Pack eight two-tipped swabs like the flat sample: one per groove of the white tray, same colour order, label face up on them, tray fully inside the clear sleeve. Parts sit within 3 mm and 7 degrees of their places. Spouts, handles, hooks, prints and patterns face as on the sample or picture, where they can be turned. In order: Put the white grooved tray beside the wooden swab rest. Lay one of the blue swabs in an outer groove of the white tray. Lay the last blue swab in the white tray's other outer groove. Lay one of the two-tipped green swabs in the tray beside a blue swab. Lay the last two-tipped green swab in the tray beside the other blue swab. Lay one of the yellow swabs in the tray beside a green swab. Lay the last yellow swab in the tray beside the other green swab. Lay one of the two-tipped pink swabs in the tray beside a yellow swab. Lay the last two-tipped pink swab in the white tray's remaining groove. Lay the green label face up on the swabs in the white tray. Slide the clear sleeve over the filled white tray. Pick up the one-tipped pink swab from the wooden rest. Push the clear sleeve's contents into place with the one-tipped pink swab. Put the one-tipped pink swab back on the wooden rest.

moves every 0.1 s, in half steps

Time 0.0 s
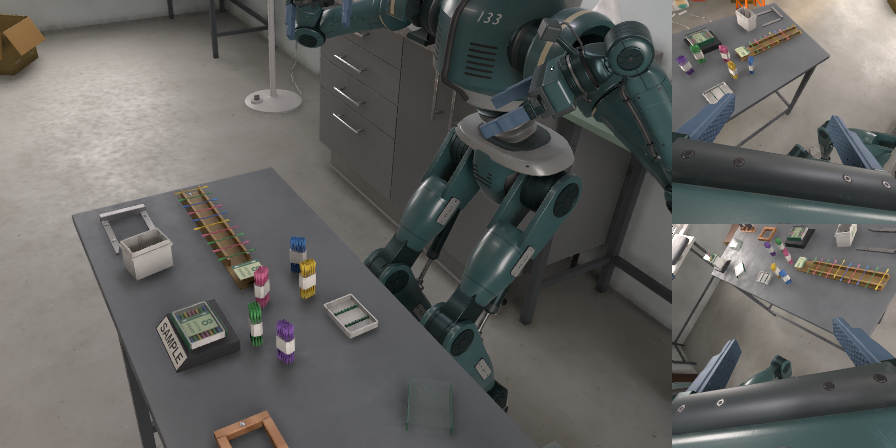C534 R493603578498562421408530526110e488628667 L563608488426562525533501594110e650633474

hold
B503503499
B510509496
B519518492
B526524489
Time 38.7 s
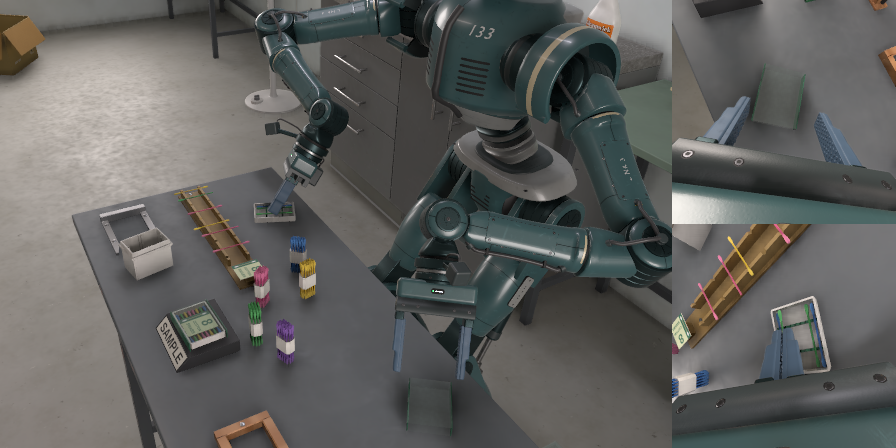C534 R473678526450580468489531594000e471614610 L539673412492577436401500513078e617639444

R502502499500500500508
hold
hold
R498498501
R495488503501500502500
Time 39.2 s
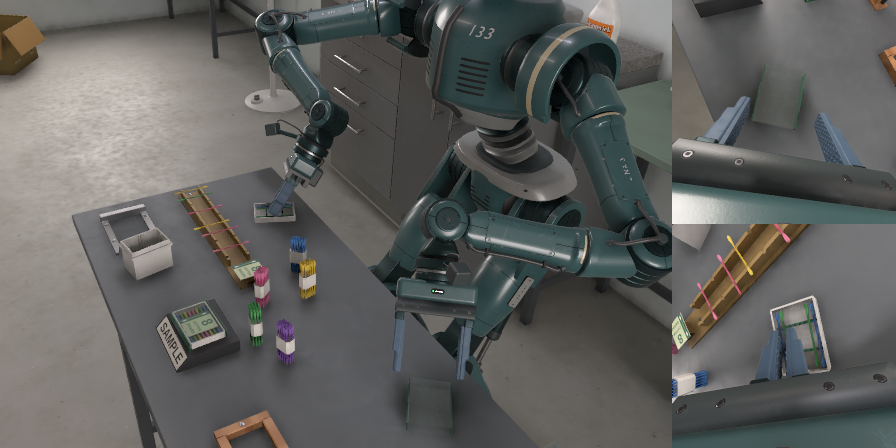C534 R473678526450580468489531594007e471615610 L539673412492577436401500513078e617639444

R487478506502496503500
R458480517506490505500
R427484529511484509500
R409490537515480511500e500464549
R401492540516476513509e503464549
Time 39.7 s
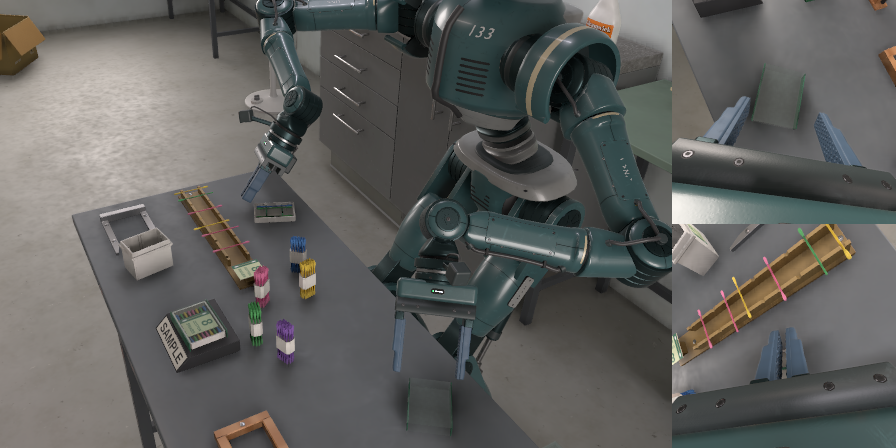C534 R456674532448579469474520594007e470608618 L539673412492577436401500513078e617639444

R399494541517476515500e505472545
R398494542517476515500e506476540
R407496538516478513500e506482533
R415494532514480513500e504484524
R438496523510484508500
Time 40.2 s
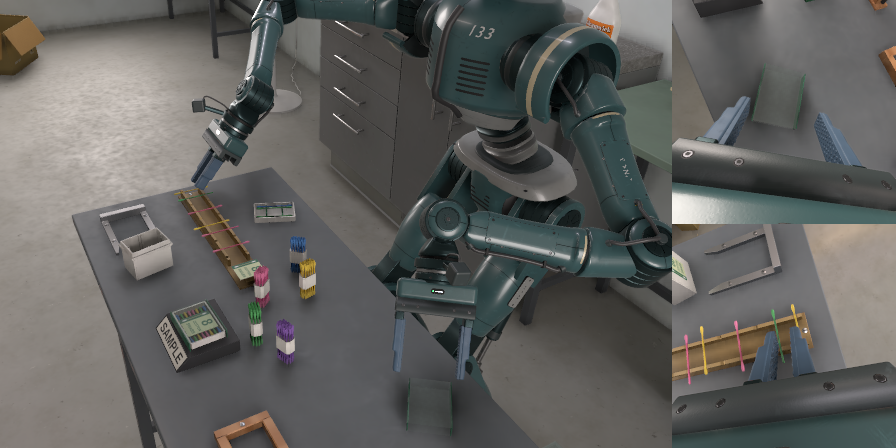C534 R431673542445577469454502589016e472602628 L539673412492577436401500513078e617639444

R463498516506490505500
R483498507
hold
hold
R502508499
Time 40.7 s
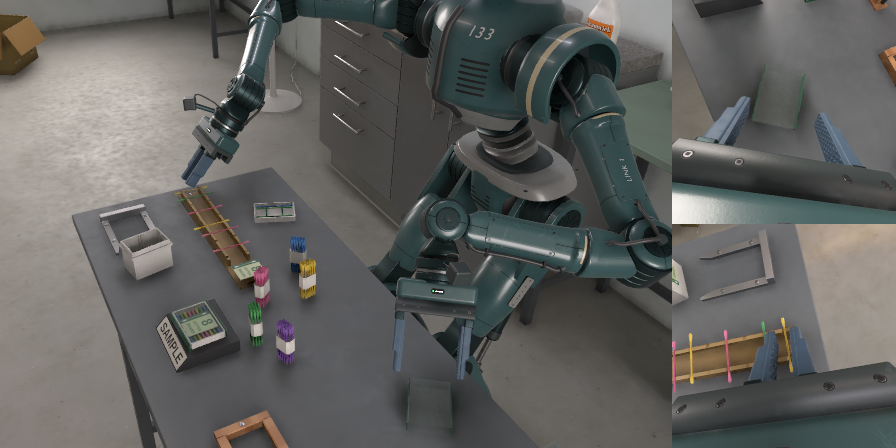C534 R428673544445577469451500587016e472601629 L539673412492577436401500513078e617639444

R503516501502500499500
R503520501
R503518501
R502512499
R500504500
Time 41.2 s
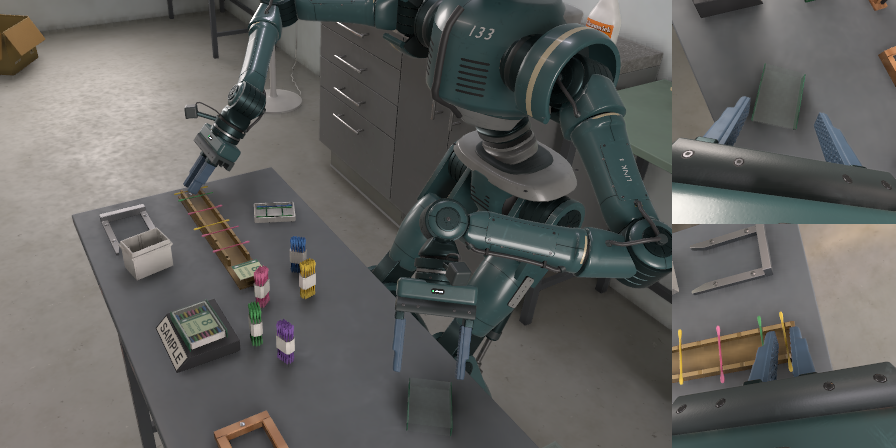C534 R428677544445578469451500587016e472603628 L539673412492577436401500513078e617639444

hold
R500498500500500500484
R500500500
hold
hold
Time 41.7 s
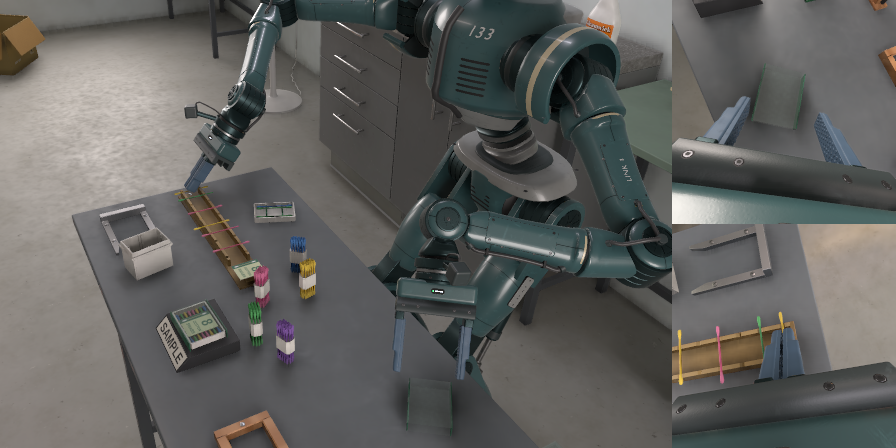C534 R428677544445578469451500587001e472603628 L539673412492577436401500513078e617639444

hold
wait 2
R502490499500502500500
R508480497
R529476492500508500500
R553478485500514500500e496492483
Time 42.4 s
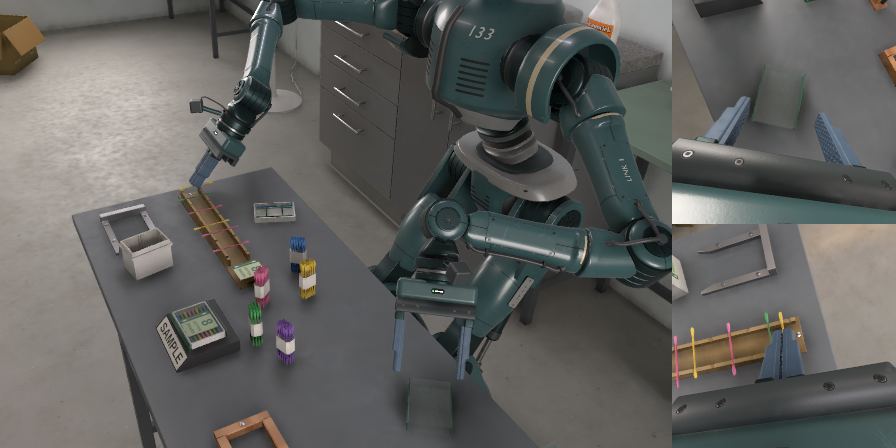C534 R431673543444578471453500589000e472602628 L539673412492577436401500513078e617639444

R574488478500520500500e492494464
R588496476500522500500
R592500475501524502500
R591502476501524502500
R592502475502524499500
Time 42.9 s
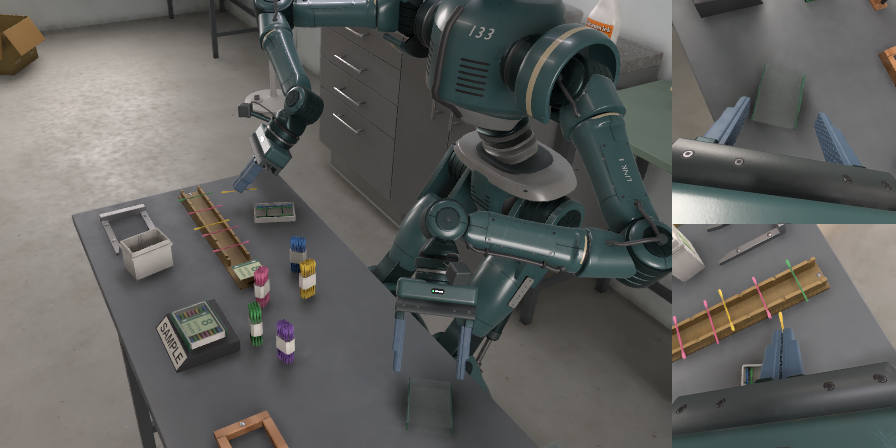C534 R457672536438577484474500597000e470604615 L539673412492577436401500513078e617639444

R586502477502522499500
R574506480500520500500e504514429
R556512486500514500500
R533518492500508500500
R514520495500504500500
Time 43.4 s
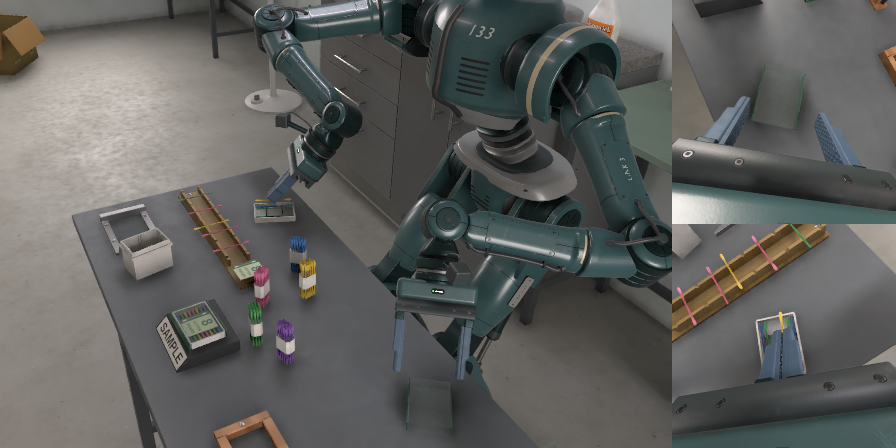C534 R472674532437577492488500599000e471609598 L539673412492577436401500513078e617639444

R503514498
hold
R500500500
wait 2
R500504500
R498508501
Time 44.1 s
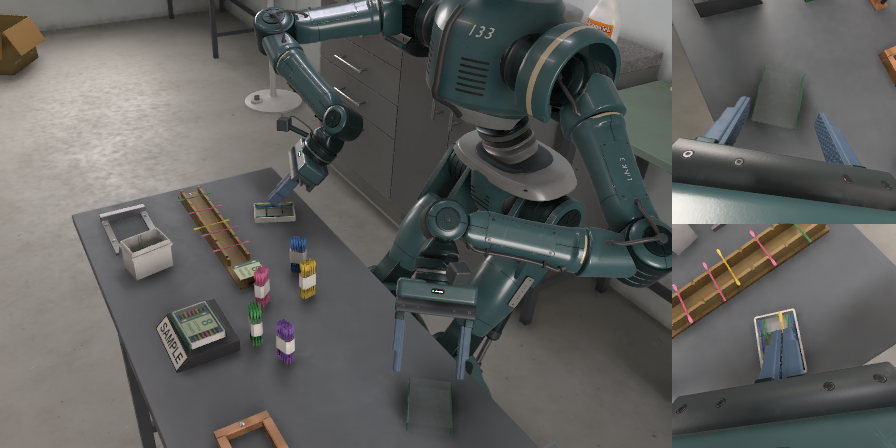C534 R472676532437577493488500599000e471610598 L539673412492577436401500513078e617639444

R498512501
R500512500
R500508500
R500504500500500500510
R500502500500500500508
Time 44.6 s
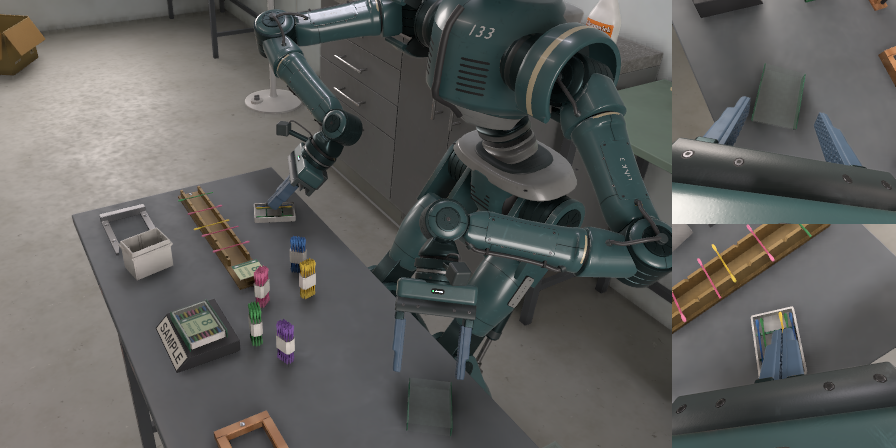C534 R472678532437577493488500599000e471612598 L539673412492577436401500513078e617639444

hold
hold
R500498500
R496490498499498498500
R490480492500496500500
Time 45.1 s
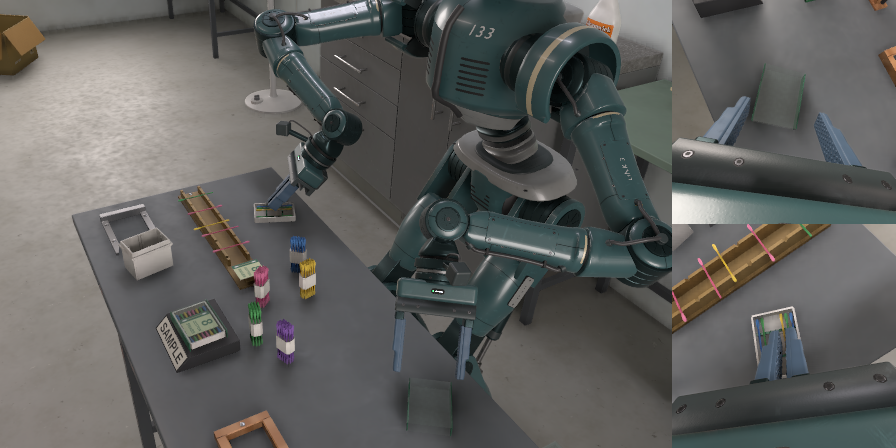C534 R472678532437577493488500599007e471611598 L539673412492577436401500513078e617639444

R468478478500486500500
R442482462500476500500
R424488450500470500500
R419492447500468500509e497478509
R422492447498468501500e498480504
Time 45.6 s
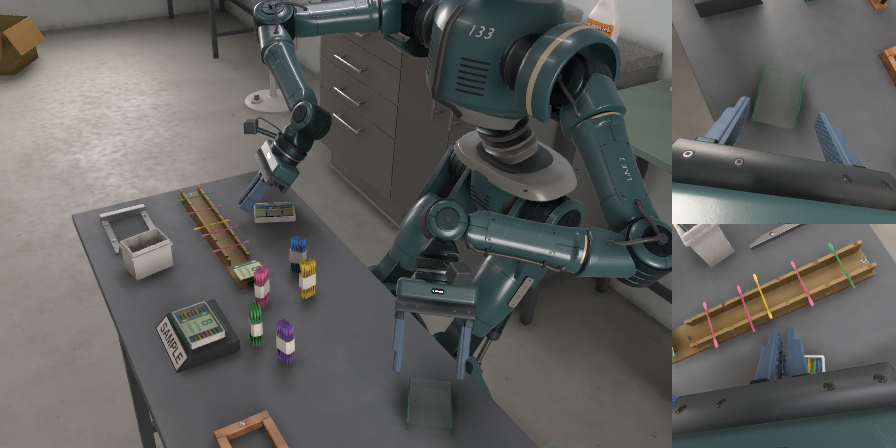C534 R456673521440577479467499594008e470606601 L539673412492577436401500513078e617639444

R431494453498472501500
R450494467498480501500
R471496479498486501500
R486498490
hold
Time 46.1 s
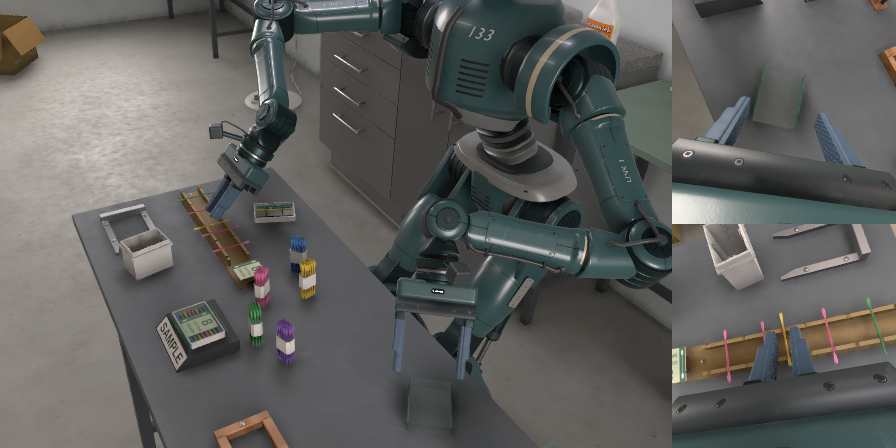C534 R445672513444577469451500587016e470604601 L539673412492577436401500513078e617640444

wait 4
R500502500
hold
hold
hold
R498508497
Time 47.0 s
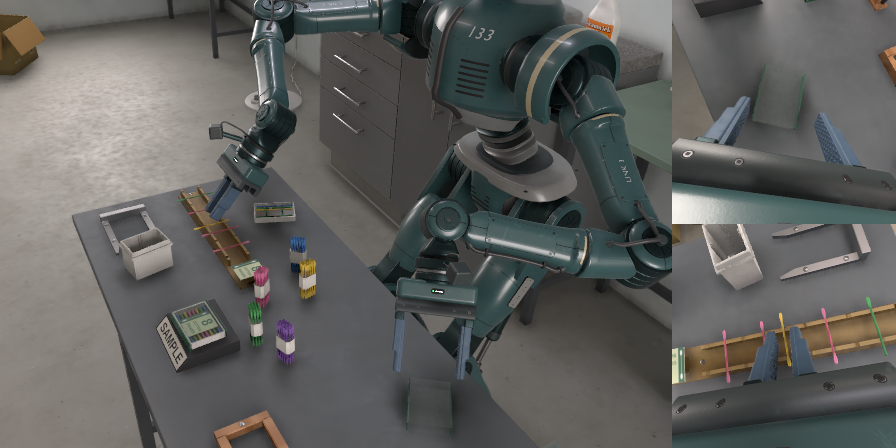C534 R445672513444577469452500587016e470605601 L539673412492577436401500513078e617640444

R494514495
R494518495
R497518495
hold
hold
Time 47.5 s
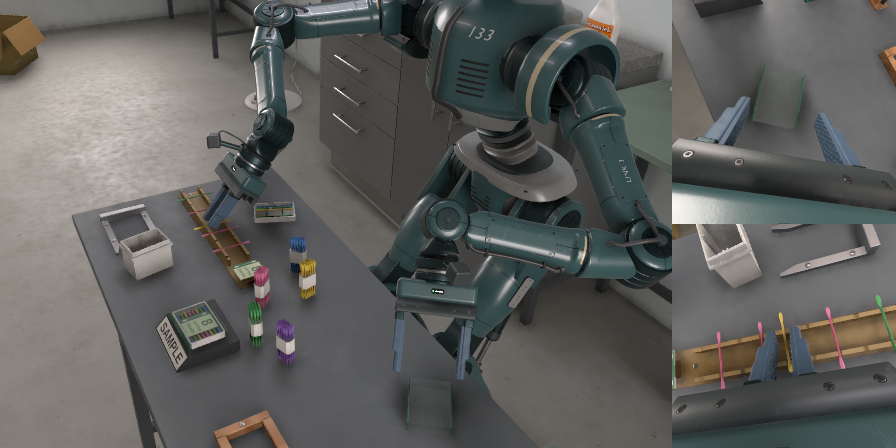C534 R444676512444577469451500587016e471607599 L539673412492577436401500513078e617640444

hold
R500500500500498500484
R500502500
hold
hold
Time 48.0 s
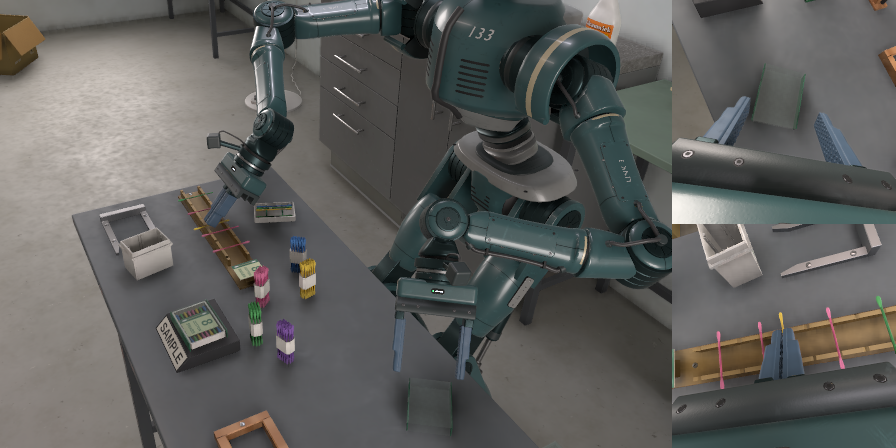C534 R444677512444577468451500587001e471607600 L539673412492577436401500513078e617640444

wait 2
R501496502
R503486501502502499500
R515478507500506500500
R536476517500514500500e499486503
R555482530500522500500e501490497
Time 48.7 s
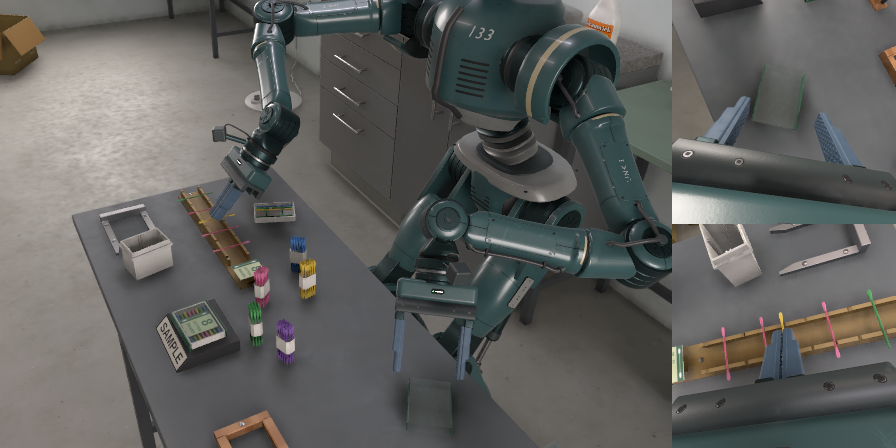C534 R446674514443577470454500589000e470605600 L539673412492577436401500513078e617639444

R571492536500528500500e500494490
R579502540500530500500
R579500540503532501500
R571502536503528501500
R557510529500522500500
